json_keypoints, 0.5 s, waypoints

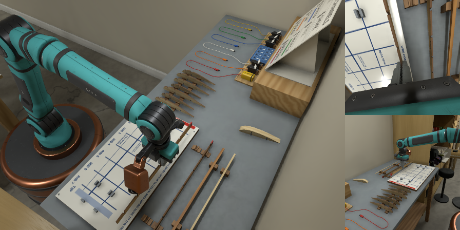R 785 -218 69, 0 0 -100, 95 -32 0, 3. Camera 953 -602 823, -19 60 -77, 97 26 -4
{"arm": {"points": [784.6, -218.3, 189.2, 773.9, -214.8, 69.2, 795.6, -222.2, 69.2]}}

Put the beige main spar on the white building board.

{"arm": {"points": [661.3, -174.9, 187.7, 650.9, -171.4, 67.8, 669.8, -177.9, 67.6]}}
